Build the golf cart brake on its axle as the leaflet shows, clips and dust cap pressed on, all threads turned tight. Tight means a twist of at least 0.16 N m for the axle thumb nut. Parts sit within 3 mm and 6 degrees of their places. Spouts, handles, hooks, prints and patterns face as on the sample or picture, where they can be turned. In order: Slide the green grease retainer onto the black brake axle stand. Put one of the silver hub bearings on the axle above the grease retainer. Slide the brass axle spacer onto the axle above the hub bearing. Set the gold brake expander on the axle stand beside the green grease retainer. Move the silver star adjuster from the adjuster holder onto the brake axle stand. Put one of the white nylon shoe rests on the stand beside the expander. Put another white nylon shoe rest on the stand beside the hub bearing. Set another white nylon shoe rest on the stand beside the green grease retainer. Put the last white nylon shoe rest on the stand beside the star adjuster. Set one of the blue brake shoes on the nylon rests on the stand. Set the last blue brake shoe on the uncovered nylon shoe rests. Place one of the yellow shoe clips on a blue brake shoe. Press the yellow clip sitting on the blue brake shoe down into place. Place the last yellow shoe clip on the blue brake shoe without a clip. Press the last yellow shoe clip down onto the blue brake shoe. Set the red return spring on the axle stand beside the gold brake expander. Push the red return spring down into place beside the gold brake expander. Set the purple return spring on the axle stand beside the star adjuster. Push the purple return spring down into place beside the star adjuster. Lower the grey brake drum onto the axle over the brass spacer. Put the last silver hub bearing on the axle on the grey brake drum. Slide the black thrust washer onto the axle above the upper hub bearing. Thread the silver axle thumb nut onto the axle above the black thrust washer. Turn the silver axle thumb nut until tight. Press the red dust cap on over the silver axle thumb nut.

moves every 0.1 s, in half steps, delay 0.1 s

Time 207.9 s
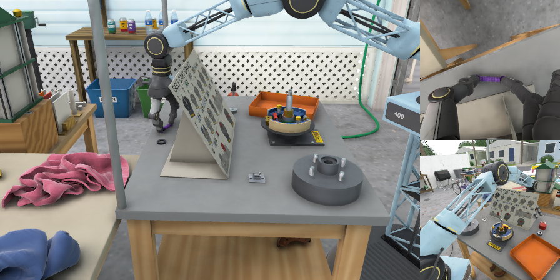C526 R461639555500600500546500589046t500465676i530624658m500534678r470625657e567530530

R502500500t500510497i500493506m500486496r500491508
R500492500i500492506r500491507
R500482500500498500500t500511497i500492506m500486496r500492506
R500470500500494500500i500492506m500486497r500492506
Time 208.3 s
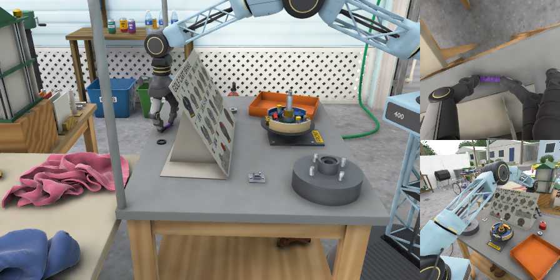C526 R461637555500600500545500589043t500465676i530615665m500532677r470612667e568529530

R500460500500490500500i500492505
R500444500500478500500i500492505
R502426500500468500500i500492505
R504416500500462500500i500492505
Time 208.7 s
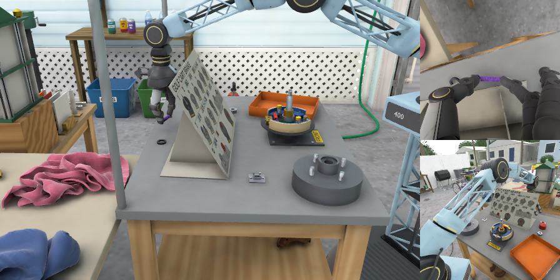C526 R461626555500600500531500595043t500465676i530605671m500532678r470609670e570525531

R504418500500462500500i500492504r500499500
R506420500500462500500
R506420498500462500500
R508422496498462498500i500497501r500496502
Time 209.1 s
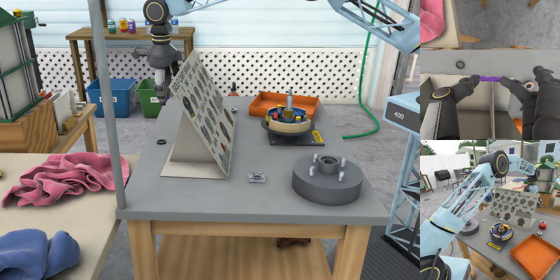C526 R463608555499600500504500600043t500465676i530597675m500532678r470607670e574517532

R508424498500462498500i500497501r500494504
R510428500500462500500
R512426498500460500500r500495502
R516430499500460498500r500499500
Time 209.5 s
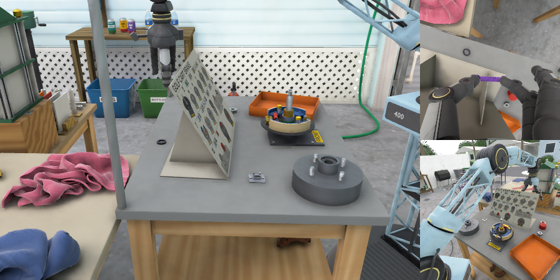C526 R465592555499600500475500597043t500465676i530595676m500532678r470601674e578512534

R516434497500462498500
R518436495500462500500r500497501
R522438497500462500500
R522442495498462500500
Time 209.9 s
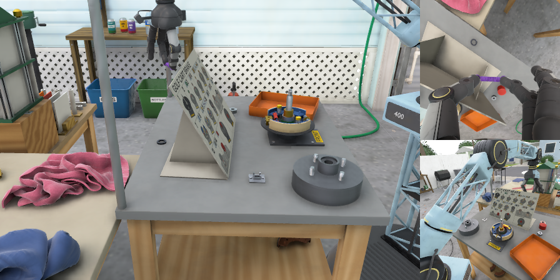C526 R469579554499600500448500586043t500465676i530595676m500532678r470598675e583506534

R526446495498462498500r500496502
R530450495500462498500
R534454493500462500500
R538460491500462500500e542458508
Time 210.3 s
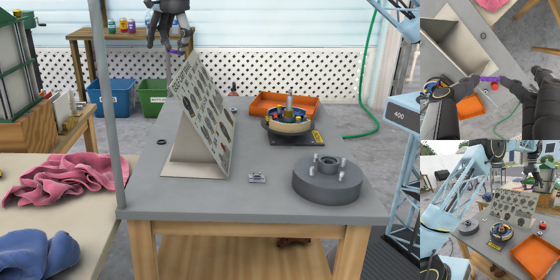C526 R475568553499600500426500568043t500465676i530595676m500532678r470595677e589498535

R546466492500462500500e546456508
R552478492500462498500e552454504
R559486488500462498500
R569496487500462500500
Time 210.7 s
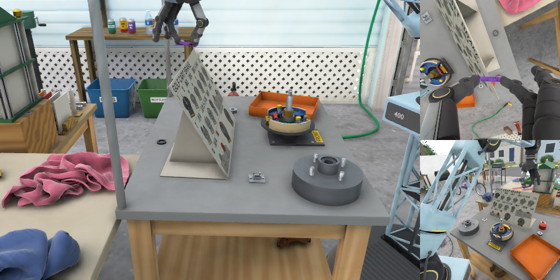C526 R485563551500600500410500544043t500465676i530595676m500532678r470594677e600488536

R579506487500462500500
R585512485500462498500
R583514485500462498500
R583516483500462500500
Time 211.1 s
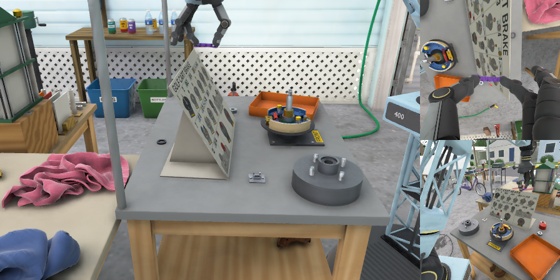C526 R502566548500600500401500517043t500465676i530595676m500532678r470594677e616477535

R585514483500462500500
R585514485498462498500
R583514485498462498500
R585514485500462498500
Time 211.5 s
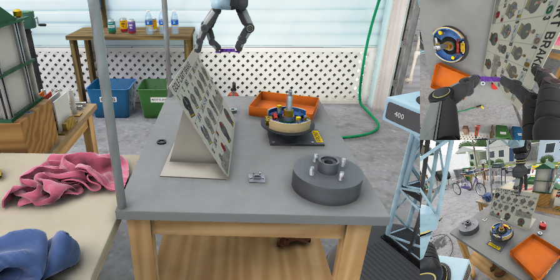C526 R520569545499600500401499489043t500465676i530595676m500532678r470594677e631468533

R585514483500460498500
R583514485500462498500
R583516487500462498500
R585514485500462500500
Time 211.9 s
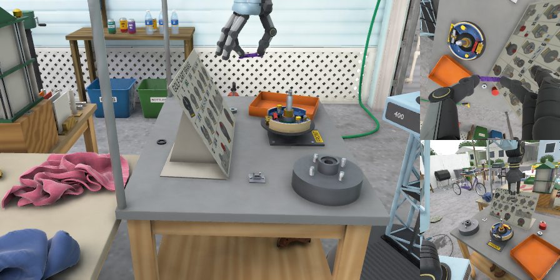C526 R538572542500600500408500461043t500465676i530595676m500532678r470594677e646463530

R585514485500462500500
R579516485500462498500
R573522485500462498500
R569528487498462498500
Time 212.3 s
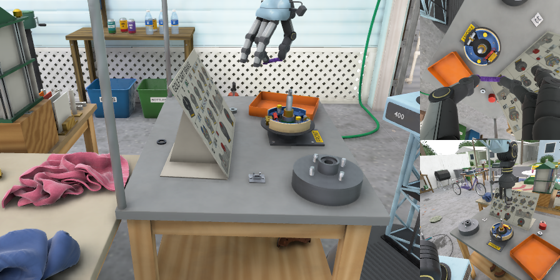C526 R555576538499600501423500436043t500465676i530595676m500532678r470594677e660459525

R564532489498462498500
R556538490500462498500
R548544492500462500500
R542550494500462500500
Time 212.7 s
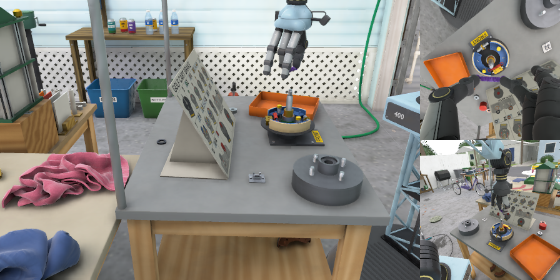C526 R567584536500600500444500417043t500465676i530595676m500532678r470594677e667458522

R536554493500462500500
R530560493500462498500
R526564495500462498500
R518570497500462500500
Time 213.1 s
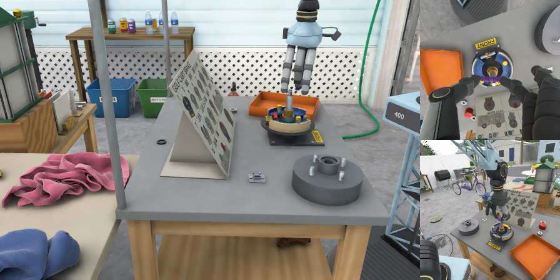C526 R574597535500600500470500405043t500465676i530595676m500532678r470594677e665458522

R514572499500462500500
R508566498500468500500
R504554498500476500500
R502540500500486502500
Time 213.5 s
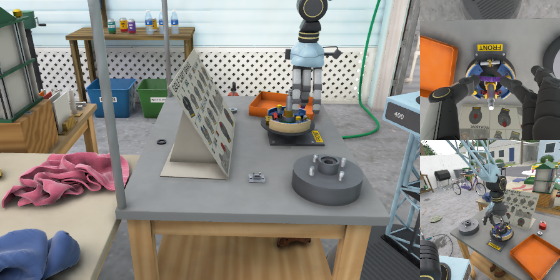C526 R576611535501600500493500400043t500465676i530595676m500532678r470594677e657460526

R500528500
R500516500
R500510500500500500500
R500506500
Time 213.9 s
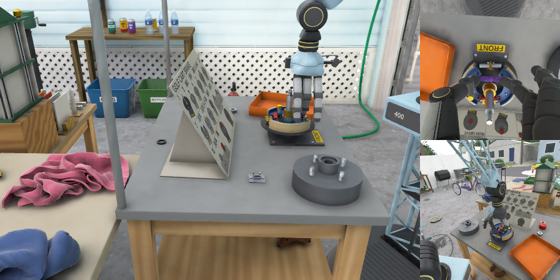C526 R576615535500600500495500400043t500465676i530595676m500532678r470594677e653461527

hold
hold
R500500500
hold
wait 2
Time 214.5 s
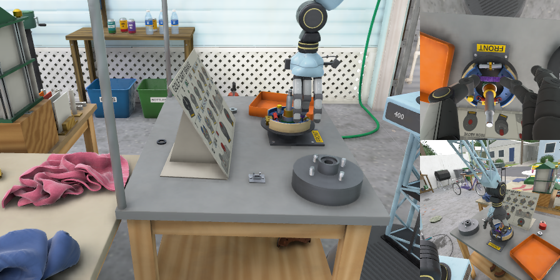C526 R576616535500600500495500400043t500465676i530595676m500532678r470594677e653461528

R502506500500502500500
R502514502
R502516502
R500512500e494504510
Re498502508
